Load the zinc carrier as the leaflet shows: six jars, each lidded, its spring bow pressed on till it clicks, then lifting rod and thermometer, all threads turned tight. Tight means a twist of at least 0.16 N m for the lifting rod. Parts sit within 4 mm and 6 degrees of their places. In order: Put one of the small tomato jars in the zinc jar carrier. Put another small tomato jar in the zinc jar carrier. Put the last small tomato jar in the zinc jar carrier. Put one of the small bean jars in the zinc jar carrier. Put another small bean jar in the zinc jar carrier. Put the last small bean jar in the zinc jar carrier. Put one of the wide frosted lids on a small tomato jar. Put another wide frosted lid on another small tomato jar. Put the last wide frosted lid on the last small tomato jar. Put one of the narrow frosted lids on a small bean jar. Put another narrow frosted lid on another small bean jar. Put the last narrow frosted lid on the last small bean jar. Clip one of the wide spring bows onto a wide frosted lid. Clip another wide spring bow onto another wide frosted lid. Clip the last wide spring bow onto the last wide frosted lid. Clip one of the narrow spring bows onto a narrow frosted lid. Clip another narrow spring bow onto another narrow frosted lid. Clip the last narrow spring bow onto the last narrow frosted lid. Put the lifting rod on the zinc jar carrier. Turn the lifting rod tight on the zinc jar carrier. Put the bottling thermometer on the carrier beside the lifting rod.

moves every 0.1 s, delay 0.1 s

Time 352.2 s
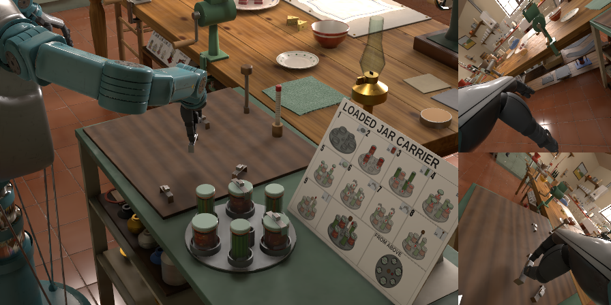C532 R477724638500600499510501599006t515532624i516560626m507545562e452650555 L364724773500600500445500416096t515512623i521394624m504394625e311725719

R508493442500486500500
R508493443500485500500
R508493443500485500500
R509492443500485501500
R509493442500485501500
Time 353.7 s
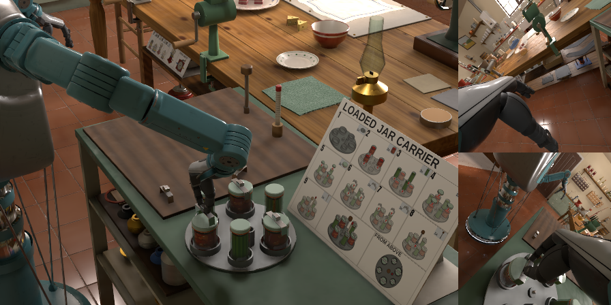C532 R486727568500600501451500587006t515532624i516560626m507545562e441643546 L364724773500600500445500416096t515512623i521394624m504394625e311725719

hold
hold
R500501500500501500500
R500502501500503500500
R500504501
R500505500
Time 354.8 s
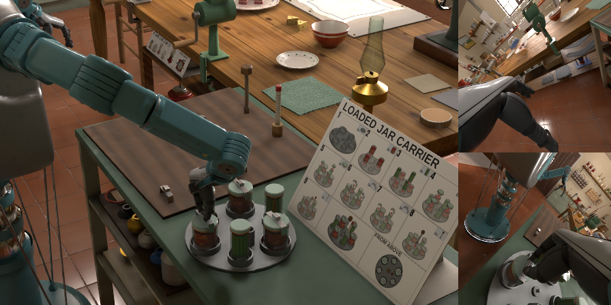C532 R486732568500600500453500588006t515532624i516560626m507545562e443645546 L364724773500600500445500416096t515512623i521394624m504394625e310725719

R500506500
R500506500
R500506500
R500507500
R500510499
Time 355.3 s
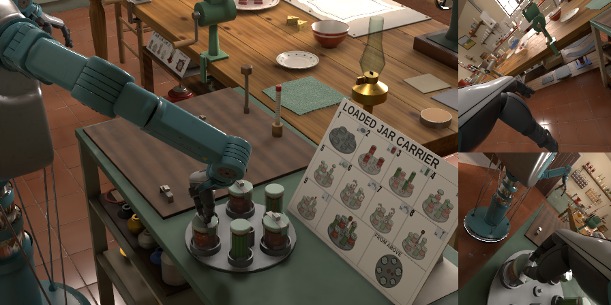C532 R486733568500600501453500588006t515532624i516560626m507545562e443646547 L363724773500600500445500416096t515512623i521394624m504394625e310725719

R500512499499500500500t502510498
R500514499t500510497
R501501499500500500500
hold
hold
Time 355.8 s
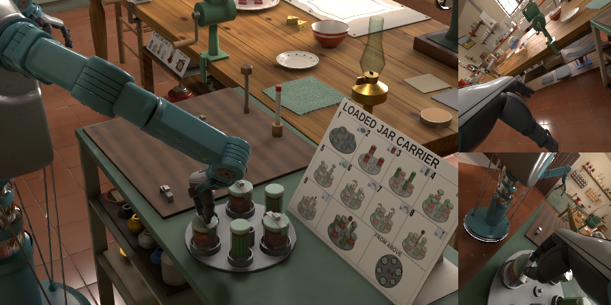C532 R486733568500600501453499588006t515532624i516560626m507545562e443646547 L364724773500600500445500416096t515512623i521394624m504394625e310725719

hold
R500502500499500500500
hold
Rt501510498
R500501499t500505499i500495499
Rt500500499i500501500
Rt500499500
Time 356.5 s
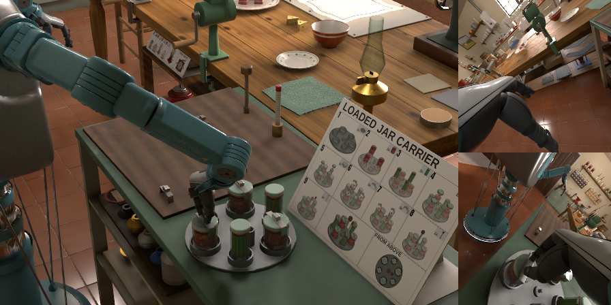C532 R486733568500600501453499588006t515531625i516560626m507545562e443646547 L364724773500600500445500416096t515512623i521394624m504394625e311725719

Rt500501500
R499495501t500501500
R498486504t500499500i500501500
R492483515t500493500i499508500m500500502
R485488528t500496500i499505500m500499505
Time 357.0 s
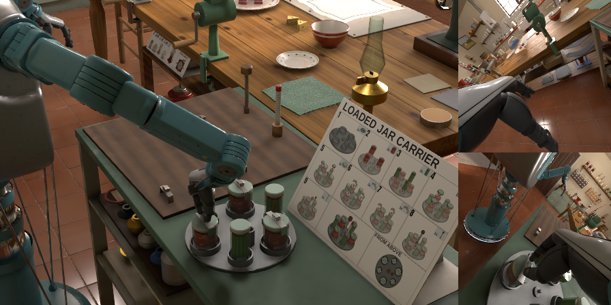C532 R486731569500600500453500588008t515530624i516561626m507545562e442644546 L364724772500600500445500416096t515512623i521394624m504394625e311725719

R480496539t500496500i499505500m500499508
R477503544500499500500i500502500m500499504
R475508546i500502499m500500502
R475510546m500500502
R475511546
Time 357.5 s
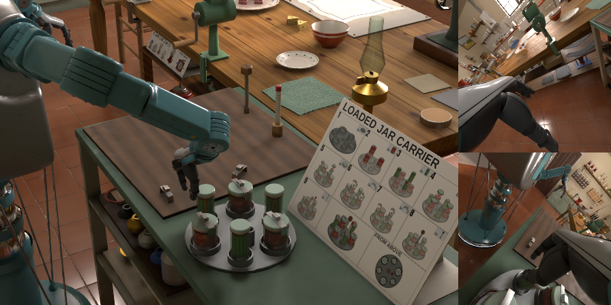C532 R475730588500600499452501588016t515525624i515568626m507544569e439640545 L364724773500600500445500416096t515512623i521394624m504394625e311725719

R476512546t501500500m500500502
R477512543m500500502
R480512538501499500500m500500502
R484511529m500500502
R490511519i500499500m499500502
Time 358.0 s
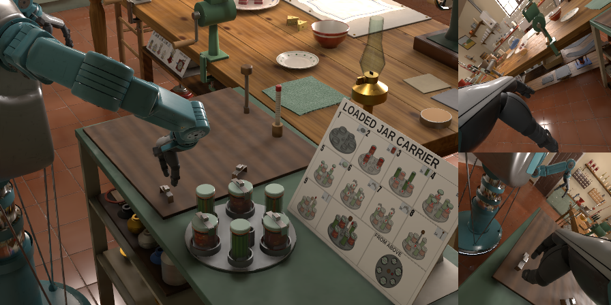C532 R463736611500600500452500588016t515525624i515569625m507543572e444644547 L364724773500600500445500416096t515512623i521394624m504394625e311725719

R495508510
R498504504500500500500m500500501
hold
hold
R500501499
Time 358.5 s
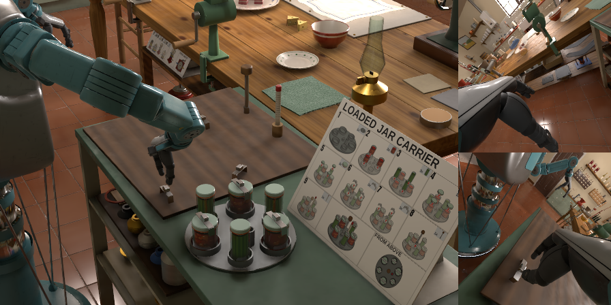C532 R460739616500600500452500588016t515525624i515568625m506543574e446647549 L364724773500600500445500416096t515512623i521394624m504394625e311725719

R500508499
R500516499t500502500i500498500
R500519500t500503500
R500516500t500507499i500494499m500500498
R500509500t500501500i499500500m500500501
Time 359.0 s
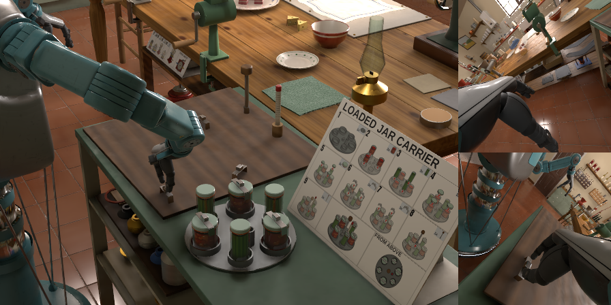C532 R460745616500600500452500588013t516527624i515567625m507543574e448650550 L364724773500600500445500416096t515512623i521394624m504394625e311725719

Ri500501500
Ri500502501
Rt500502500i500498500
Rt500505500i500496500
Ri500495500
Rt499504500i500496500
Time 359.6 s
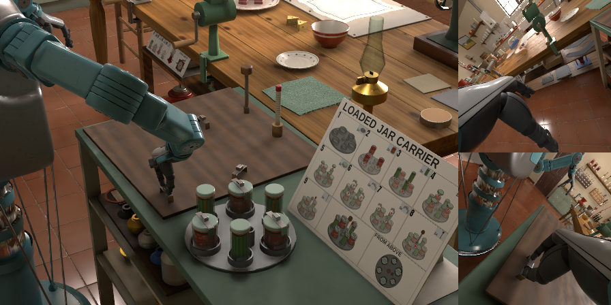C532 R460747616500600500452500588008t516531624i515564625m507543575e448651551 L364724773500600500445500416096t515512623i521394624m504394625e311725719

Rt499504500i500495500
Rt500502499i500497499m500500499
Rt501506498i501494498m500500497
Rt501509497i501491497
R500499500i501492497m500500497
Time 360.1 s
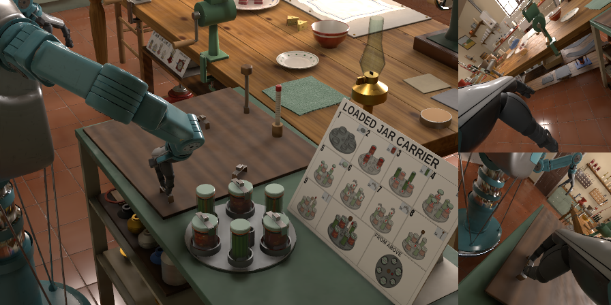C532 R460747616500600500452500588005t515533624i515562625m507543573e448651551 L364724773500600500445500416096t515512623i521394624m504394625e310725719

R500491500i501492498m500500497
R502481499m500500497
R506472494m500500497
R512467488m500500497
R519465481
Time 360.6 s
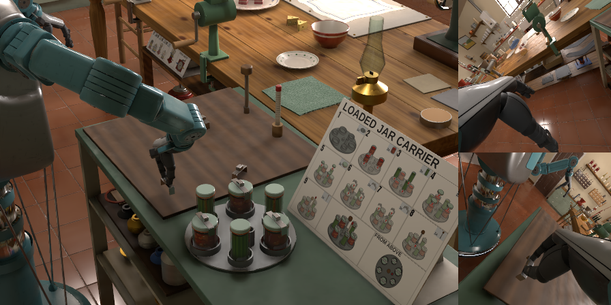C532 R463736614500600500452500588005t515533624i515561625m507544568e445645548 L364724773500600500445500416096t515512623i521394624m504394625e311725719

R525466476m500500497
R528468472
R529470471500499500500m500500497
R530473470
R530478470
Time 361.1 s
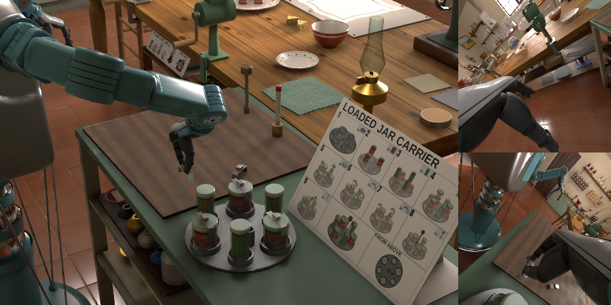C532 R475721601500600500451500587005t515533624i515561625m507544564e440640545 L364724773500600500445500416096t515512623i521394624m504394625e310725719

R526490473m500501499
R521504479499499500500
R512513489
R504515496
R500510499
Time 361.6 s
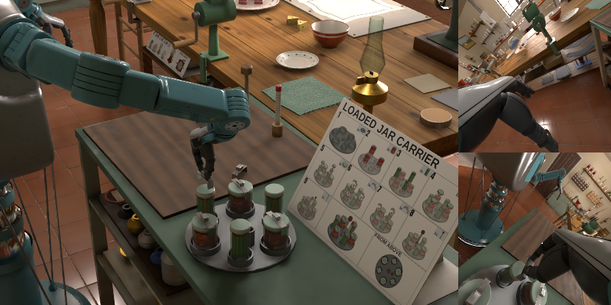C532 R486721590500600500450500587005t515533624i515561625m507545563e443643547 L364724773500600500445500416096t515512623i521394624m504394625e311725719

R500504500
hold
hold
hold
R499501500500497500500
R498502499500492500500
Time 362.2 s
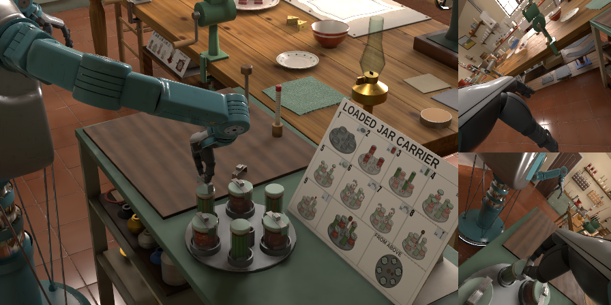C532 R486722590500600500450500587005t515533624i515561625m507545563e443643547 L364724773500600500445500416096t515512623i521394624m504394625e311725719

R498504499500491500500
R499505499500494500500
R500505499
R500506500
R500506500
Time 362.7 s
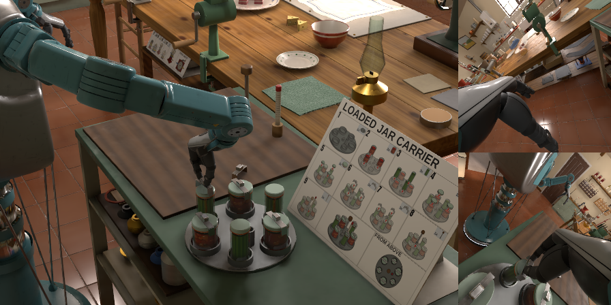C532 R485724590500600500442500581005t515533624i515561625m507545563e445645548 L364724773500600500445500416096t515512623i521394624m504394625e311725719

R500506500
R500506500
R500506500
R500506500
R500506500
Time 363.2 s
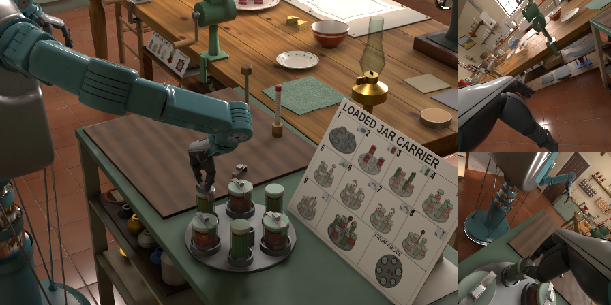C532 R485727590500600500442500581005t515533624i515561625m507545563e445647548 L364724773500600500445500416096t515512623i521394624m504394625e311725719

R500507500
R500509500
R500511500
R500513500
R500515499
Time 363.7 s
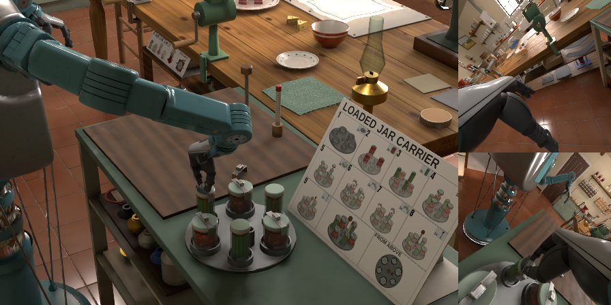C532 R485728590500600500442500581005t515532624i516561625m507545563e446647549 L363724773500600500445500416096t515512623i521394624m504394625e310725719

R501501499
hold
hold
hold
hold
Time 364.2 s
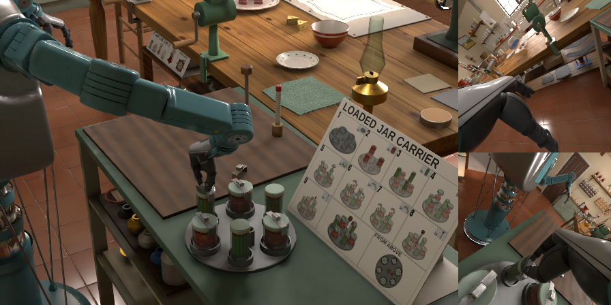C532 R485728590500600500442500581005t515533624i515561625m507545563e446647549 L364724773500600500445500416096t515512623i521394624m504394625e311725719

hold
R499498500
R499495500
R501495501i501491497
R502496501
hold
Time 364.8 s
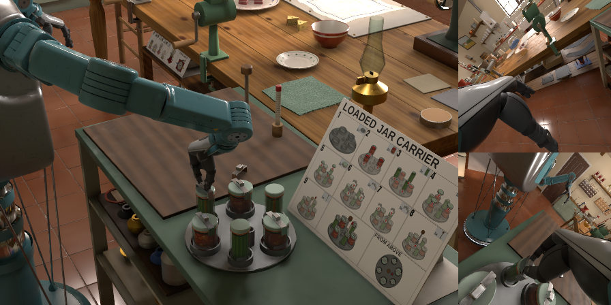C532 R485726590500600500442500581005t515533624i515561625m507545563e445646548 L364724773500600500445500416096t515512623i521394624m504394625e311725719

hold
hold
R500501500
R500502500
R500503500
R500504500
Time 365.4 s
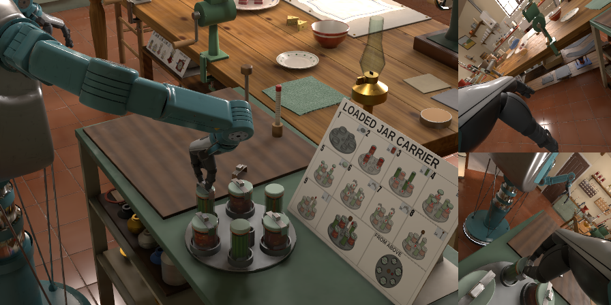C532 R486726590500600500442500581005t515533624i515561625m507545563e445646548 L364724773500600500445500416096t515512623i521394624m504394625e311725719

R500505500
R500506500
R500507500
R500509499500500501500
R500511499
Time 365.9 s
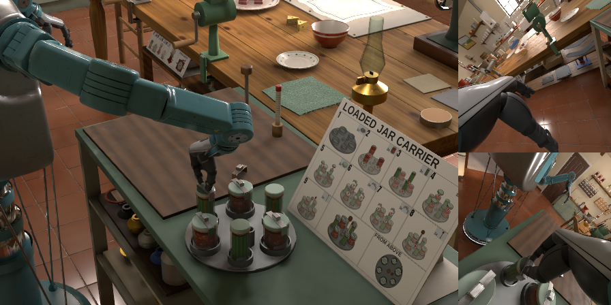C532 R486728591500600500442500581005t515532624i516560625m507545563e446647549 L363724773500600500445500416096t515512623i521394624m504394625e310725719

R500514499
R500515499
R501501499500500500500
hold
hold
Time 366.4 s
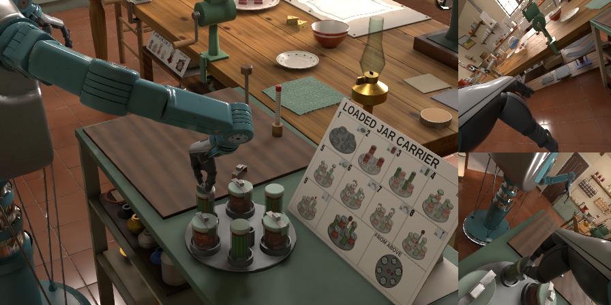C532 R486728590500600500442500581005t515532624i516561625m507545563e446647549 L364724773500600500445500416096t515512623i521394624m504394625e310725719

hold
hold
hold
hold
R499500499500502500500
R499499499500505500500
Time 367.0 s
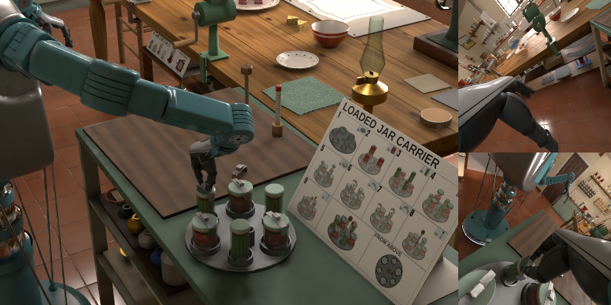C532 R486728591500600501442499581005t515533624i515561625m507545563e446647549 L364724773500600500445500416096t515512623i521394624m504394625e311725719

R500499500500507500500
R500499500500507500500
R500499500500507500500
R500499500500505500500
R500499500500503500500
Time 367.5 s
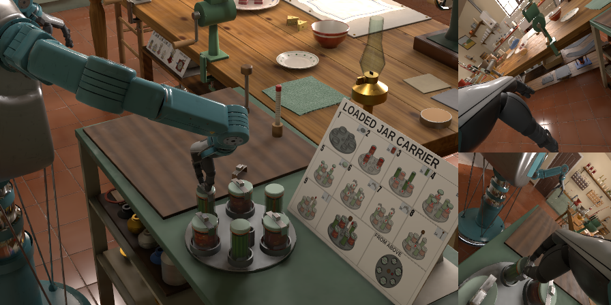C532 R486728590500600500452500588005t515533624i515561625m507545563e444645548 L364724773500600500445500416096t515512623i521394624m504394625e311725719

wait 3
R500500500
R500501500t501507498i501494498
Rt500502500i500498500
Rt500499500i500501500
Rt500498500i500501500
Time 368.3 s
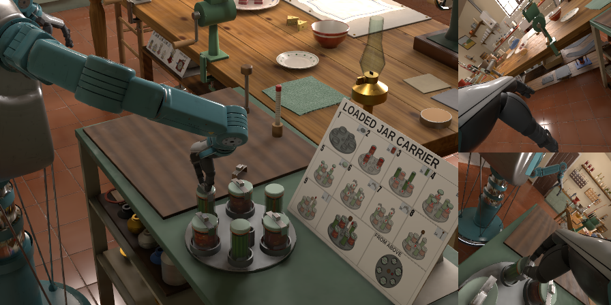C532 R486728590500600500453500588007t515531624i515562625m507545563e444645547 L364724773500600500445500416096t515512623i521394624m504394625e311725719

Ri500501500
hold
R500499501t500498500i500502500
R501492503500501500500t500497500i500504500
R503484507500504500500t500497500m500500502
R506485516500510500500m500499505
R510492525500515500500t501497500i500502500m500498507
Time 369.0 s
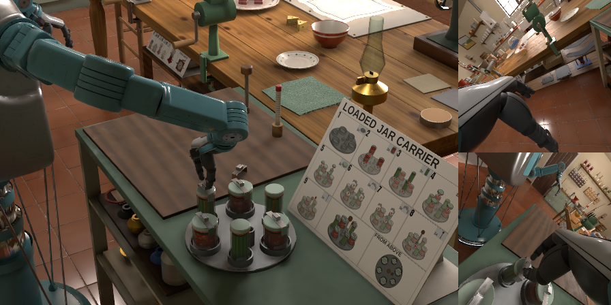C532 R486724592500600500455500589012t515528624i515566625m507545564e443644547 L364724773500600500445500416096t515512623i521394624m504394625e311725719

R512501530500518500500m499499507
R513506532500520500500
R513508533500520500500m499501503
R513510533500520500500m500500502
R513511533500520499500m500500502
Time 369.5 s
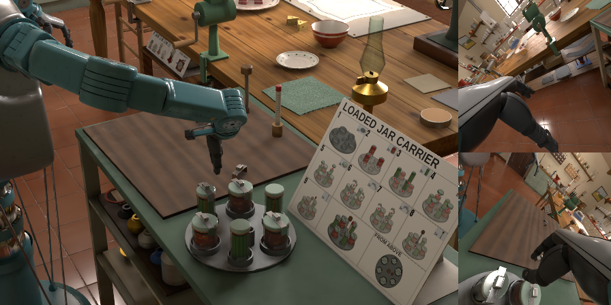C532 R493725608499600500489500599015t515525624i515568625m506543572e447647550 L364724773500600500445500416096t515512623i521394624m504394625e311725719

R513512533500520499500
R513512533500520499500
R513512533501520500500
R513513533501520500500
R512513532500520500500
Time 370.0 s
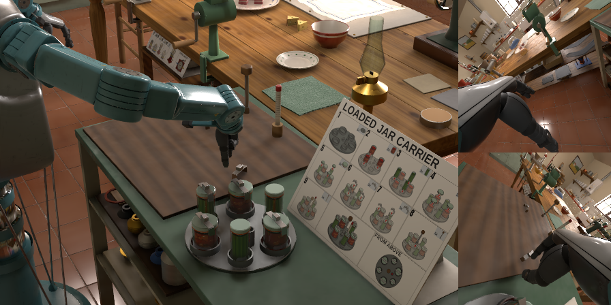C532 R499731624499600500521501598015t515525624i515568625m506543574e451654553 L364724773500600500445500416096t515512623i521394624m504394625e311725719

R512513530500519499500
R511512527500517499500
R508512520500513499500
R505511513500509499500
R503507506
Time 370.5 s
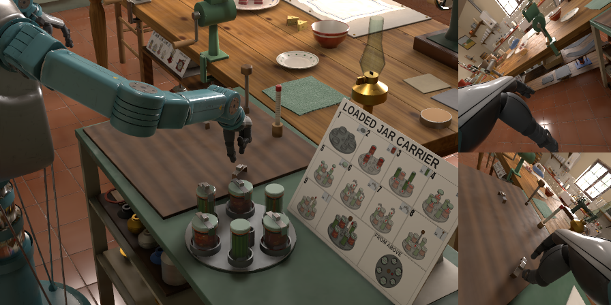C532 R505737638500600500550500587015t515525624i515568625m506543574e456665561 L364724773500600500445500416096t515512623i521394624m504394625e311725719

hold
R500500500
hold
hold
R500509499
R500517500t500502500i500498500
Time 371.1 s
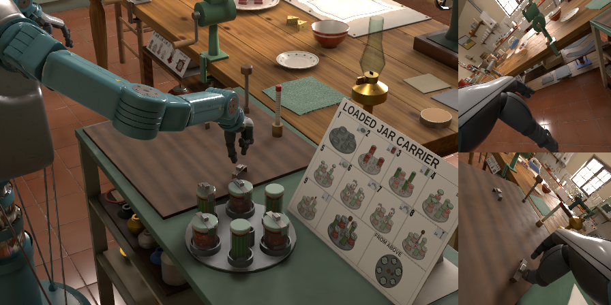C532 R505739640500600500553500585015t515525624i515568625m506543574e457667562 L364724773500600500445500416096t515512623i521394624m504394625e310725719

R500520500500500501500t500503500i500497500
R500516500t500501500i500498500
R500509500t500502500i500497500
R500503500t499500500i499500500
hold
